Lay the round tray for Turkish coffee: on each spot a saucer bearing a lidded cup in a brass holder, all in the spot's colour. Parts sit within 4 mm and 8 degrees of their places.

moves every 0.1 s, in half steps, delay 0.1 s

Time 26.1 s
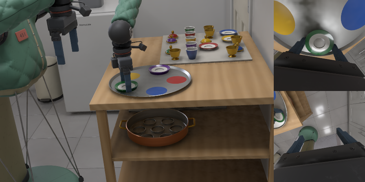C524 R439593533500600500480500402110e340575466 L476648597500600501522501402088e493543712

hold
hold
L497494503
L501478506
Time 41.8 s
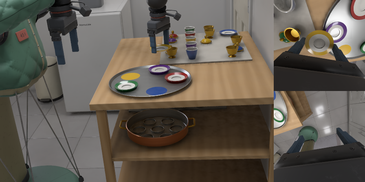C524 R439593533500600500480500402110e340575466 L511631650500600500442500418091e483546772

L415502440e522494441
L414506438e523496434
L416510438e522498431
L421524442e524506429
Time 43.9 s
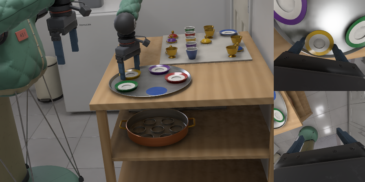C524 R439593533500600500480500402110e340575466 L480648628500600500442500418091e492549746

hold
hold
L499494502
L501478506
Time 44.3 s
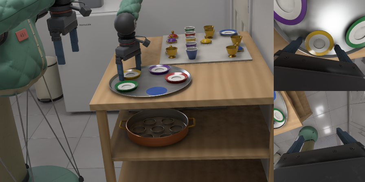C524 R439593533500600500480500402110e340575466 L480648628500600500442500418110e492549745

L505458509
L520440523
L537436540e482478545
L556446558e479486558
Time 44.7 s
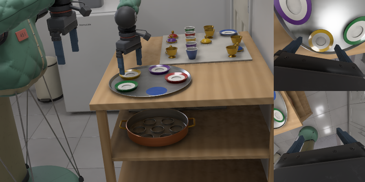C524 R439593533500600500480500402110e340575466 L482640630500600500442500418110e491546750

L567466569e481506562
L572484573e483516563
L575494576e482516557
L577496577e483518553
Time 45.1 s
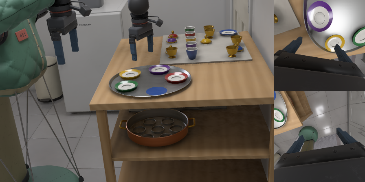C524 R439593533500600500480500402110e340575466 L497632643500600500442500418110e486545765

L575496576e484520549
L575498579e485520544
L572498576e486518540
L575496576e487518536
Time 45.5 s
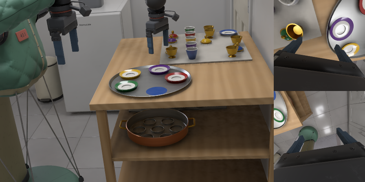C524 R439592533500600500480500402110e340575466 L514632660499600500442500418110e481548778

L577496577e488518531
L575498576e490518525
L572498576e492516519
L574498577e493518518
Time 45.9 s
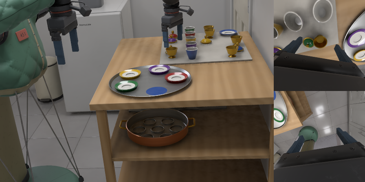C524 R439593533500600500480500402110e339575466 L532632676499600500442499418110e477551787

L574496574e497518513
L577496577e499516507
L575498579e502516504
L575498576e506518499
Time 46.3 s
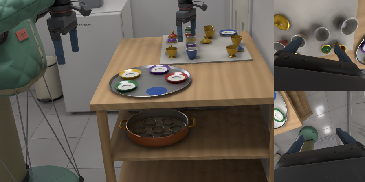C524 R439592533500600500480500402110e339575466 L549632692499600500442499418110e475554792

L575496576e508514493
L575496576e512518489
L575496576e513520487
L575496579e518518481
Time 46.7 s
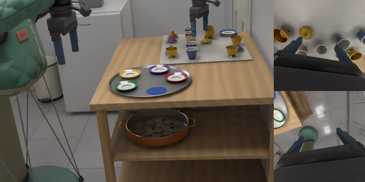C524 R439593533500600500480500402110e339575466 L566632708499600500442499418110e474557794

L572498576e519516477
L575496576e525518469
L577498577e527520463
L575500576e528522459
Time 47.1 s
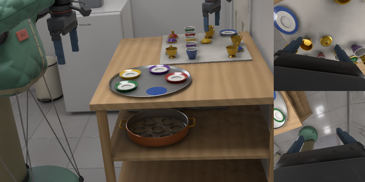C524 R439592533500600500480500402110e339575466 L584632725499600500442499418110e477559791

L572504573e534526451
L569516568e537534445
L559530560e536538442
L537538540e530540453
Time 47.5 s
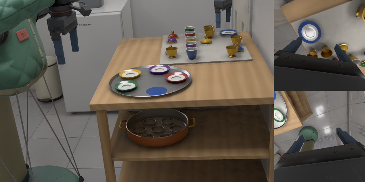C524 R439592533500600500480500402110e339575466 L601634740499600500442499418110e482564784

L518536519e523536465
L505522507
hold
hold
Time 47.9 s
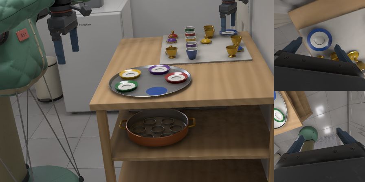C524 R440592533500600500480500402110e339575466 L607641746499600500442499418110e485569779

hold
hold
hold
hold
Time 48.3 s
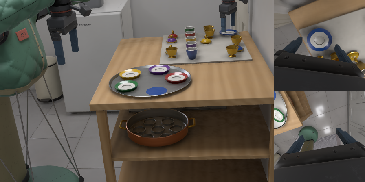C524 R439593533500600500480500402110e339575466 L607641746500600500442500418110e485569779

L496498502
L496498502
hold
hold
L499512502
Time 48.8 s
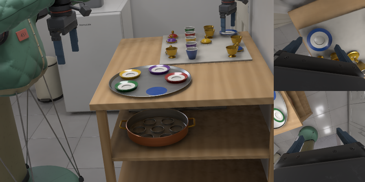C524 R439592533500600500480500402110e339575466 L607641746500600500442500418110e485569780

L497524500
L497526500
L499518502
L497508503
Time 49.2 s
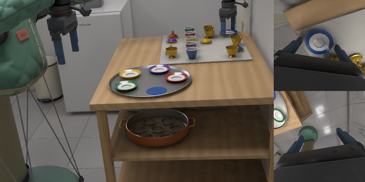C524 R439593533500600500480500402110e339575466 L607646746499600500442500418110e485571779

hold
hold
L497498500
L497498500500500500460
L499498502500500500460
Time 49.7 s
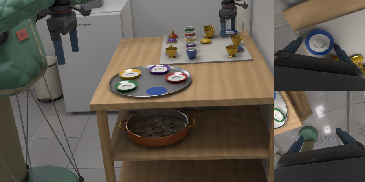C524 R439592533500600500480500402110e339575466 L607647746500600500442500418110e485572779

L499496502500500500460
L497496500498500499460
L496498502498500499460
L497498503500500500490
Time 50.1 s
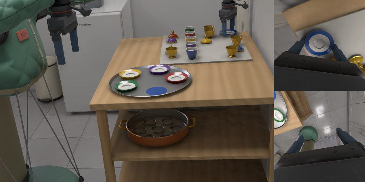C524 R439593533500600500480500402110e339575466 L607647745500600500442500418091e485572780

L497494500500500500490
L496478499500500500490
L494458495
L483440476500502500500e503476487
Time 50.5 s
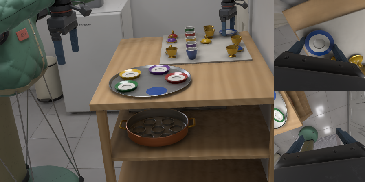C524 R440593533500600500480500402110e339575466 L606646746500600500442500418091e485571780

L471432456500504500500e499466492
L459444436500506500500e497468495
L449466420500506500500
L446482413500506500500
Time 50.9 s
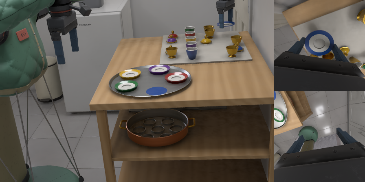C524 R439592533500600500480500402110e339575466 L601633736500600500440500420091e482563783

L445492412499506502500e504492488
L443498411499508502500e508494483
L442496410499508502500e512496479
L443496411499506502500e512496476
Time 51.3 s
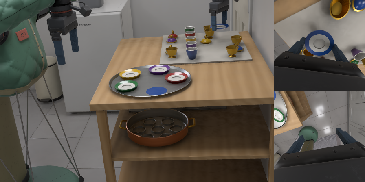C524 R439593533500600500480500402110e339575466 L589631717501600500436501423091e481559784

L443496411499506502500e514498473
L442496410500506500500e518498468
L445496412500506500500e518496465
L445496412499508502500e518496461
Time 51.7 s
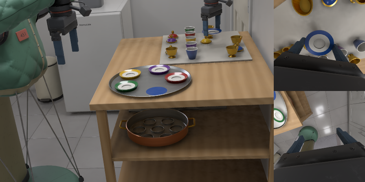C524 R439592533500600500480500402110e339575466 L576631697500600501432501426091e482557781

L443498411499508502500e520498459
L445496412498506499500e521494455
L445496412498506499500e522498453
L443496411499506502500e523500449
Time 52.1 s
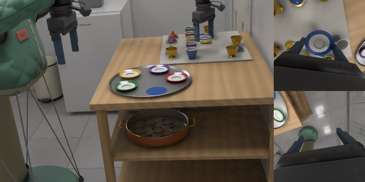C524 R439593533500600500480500402110e339575466 L564631677500600500429501430091e484554775

L443494411499508502500e524500445
L443496411500508500500e522500444
L445496415500506500500e522498441
L443496411499506502500e521496435
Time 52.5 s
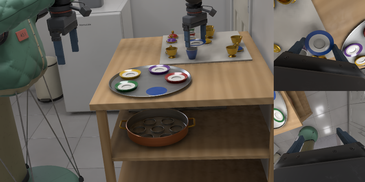C524 R439593533500600500480500402110e339575466 L551631658500600500425500434091e488552765

L443496411499506502500e521498432
L444496414500506500500e521500429
L446494413498508499500e519500428
L445494412498508499500e519502425
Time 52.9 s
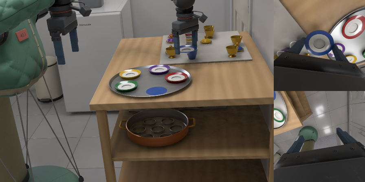C524 R439593533500600500480500402110e340575466 L539631638500600501422500437091e491549753

L444496414500506500500e517504424
L442496412499506502500e516504416
L446496413499506502500e512504418
L446494413498506499500e511506416
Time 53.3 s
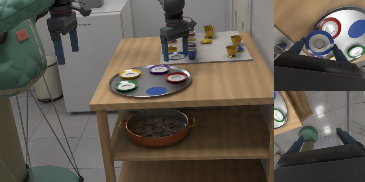C524 R439593533500600500480500402110e340575466 L526631618500600500419500442091e493548738

L444496414498508499500e509506415
L444502414500508500500e509512409
L447510416500506500500e506516410
L452528426500506500500e505526417
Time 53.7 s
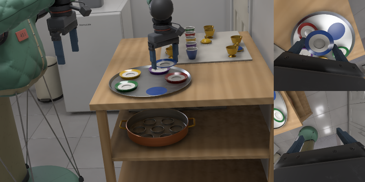C524 R439592533500600500480500402110e340575466 L514631598500600500416500446091e494547721

L460544437e505534427
L475546464497502500500e506536451
L487538487
L496520499
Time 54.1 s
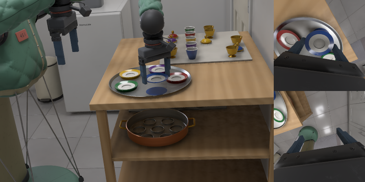C524 R439593533500600500480500402110e340575466 L505640585500600500414500449091e495552707

hold
hold
hold
hold
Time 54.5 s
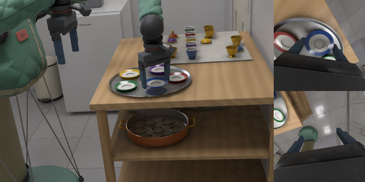C524 R439592533500600500480500402110e340575466 L505643584500600500414499449091e495553706

hold
L499496504
hold
L499496504
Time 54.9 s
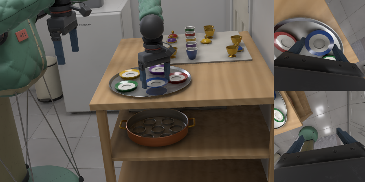C524 R439593533500600500480500402110e340575466 L505643584500600500414500449091e495553707

hold
hold
hold
L499510502
L499524502
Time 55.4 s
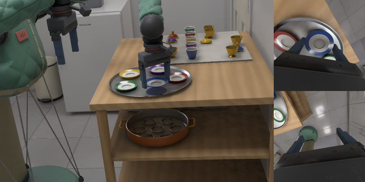C524 R439593533500600500480500402110e340575466 L505643584500600500414500449091e495553707

L497526503
L497518503
L496508502
hold
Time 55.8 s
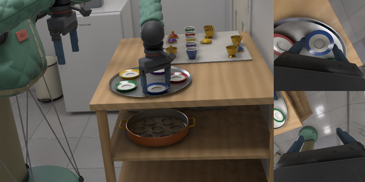C524 R439593533500600500480500402110e340575466 L505648584500600500414500449091e496557706

hold
L499498502
hold
hold
L499498502500500500519
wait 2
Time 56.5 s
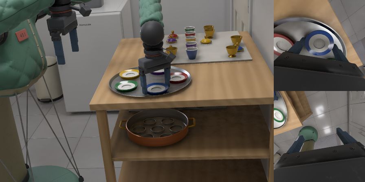C524 R439593533500600500480500402110e340575466 L505648584500600500414500449094e496557706

hold
L499486504
L499468504e498492493
L502456522500498500500e497480510
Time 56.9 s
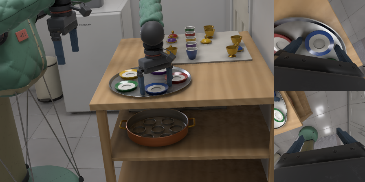C524 R439593533500600500480500402110e340575466 L505648584500600500414500449110e496557706

L509454553500494500500e497478542
L517460581500492500500e499484566
L520472596500490500500e498492576
L521480602500488500500e496496582
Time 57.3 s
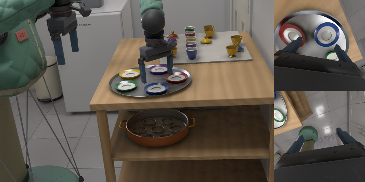C524 R439593533500600500480500402110e340574466 L507639594500600500416500446110e495550717

L521486602500488500500e493498582
L521488602500490500500e490500582
L521488604500490500500e488504582
L520490603502488501500e486504578
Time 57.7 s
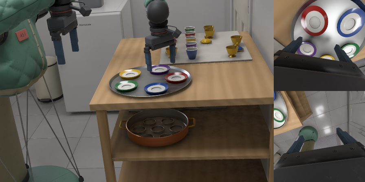C524 R439593533500600500480500402110e340575466 L514636619500600499421500438110e492547743

L521490602502488501500e483504576
L521488602500488500500e479504578
L523488606500488500500e476506578
L521488604500488500500e473506578
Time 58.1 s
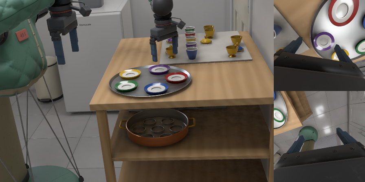C524 R439593533500600500480500402110e340575466 L518634639500600499427499432110e489547758

L521490602501490498500e472508573
L521492602503490500500e472510567
L519494595502490501500e474512558
L516500582500490500500e477514551
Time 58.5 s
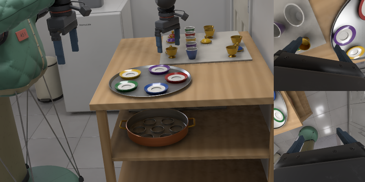C524 R439592533500600500480500402110e340575466 L524633661500600500432500426110e482548777

L511506557500494500500e487512528
L505508532500496500500
hold
hold
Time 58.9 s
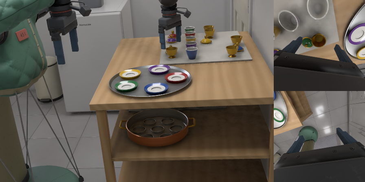C524 R439593533500600500480500402110e339575466 L527634674500600500437500423110e477549787

L499498502
hold
L497506503500500500462
L497522503
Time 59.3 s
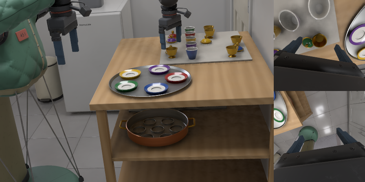C524 R439593533500600500480500402110e339575466 L527634674500600500437500423110e477549787

L499530502
L499528502
L497518503
L497506503
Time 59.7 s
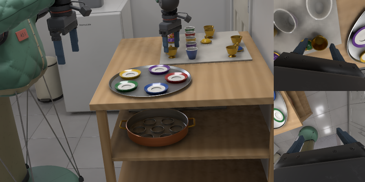C524 R439593533500600500480500402110e340575466 L527640674500600500437500423072e478552786

hold
hold
hold
L499498502500500500460
L499498502500500500460
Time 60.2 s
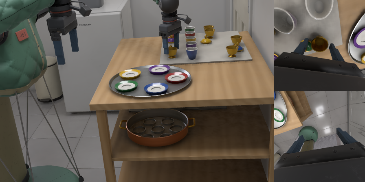C524 R439593533500600500480500402110e339575466 L527641674500600500437500423072e478553787

L499496502500500500460
L499496502500500500460
L497498503500500500490
L497498503500500500490
L499486502500500500490
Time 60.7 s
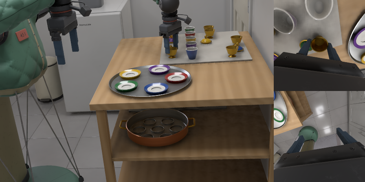C524 R439593533500600500480500402110e339575466 L527641674500600500437500423054e478553786

L498468499
L494446488e503476484
L489428468e507466472
L485430442e519468451
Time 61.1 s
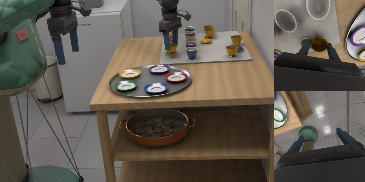C524 R439593533500600500480500402110e339575466 L527635673500600500437500423054e478550786

L480452417e532476428
L477480404e538486415
L477496397e540494409
L475504398e539500403
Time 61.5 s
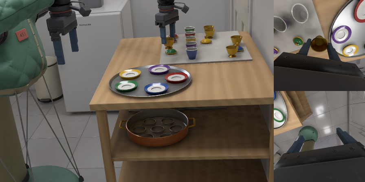C524 R439593533500600500480500402110e339575466 L522625656500600501437500423054e482543773

L473508396e536502404
L473508399e533506401
L473508399e530508399
L473508396e527510396
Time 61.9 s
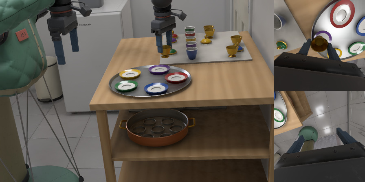C524 R439593533500600500480500402110e340575466 L517627633500600501437500422054e489542753

L474508395e524514394
L475508398e520514393
L475510400e514514393
L475510400e511518394
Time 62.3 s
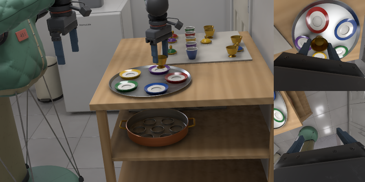C524 R439593533500600500480500402110e340575466 L511629609500600501437500423054e493543731

L475512403e509524397
L480514423e505524414
L485518445e504528434
L493512471e503522458
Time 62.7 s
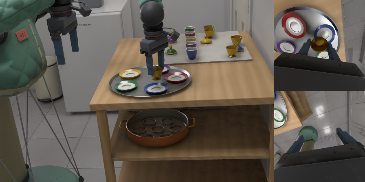C524 R439593533500600500480500402110e340575466 L506633588499600501437500423054e493545710

L496504492
hold
L497496503
hold
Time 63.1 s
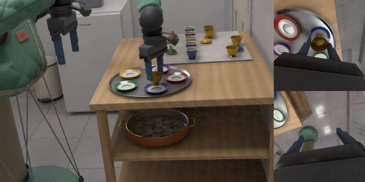C524 R439592533500600500480500402110e340575466 L505635584500600500437500423054e493546707

hold
L499512502
L499528502
L499528502
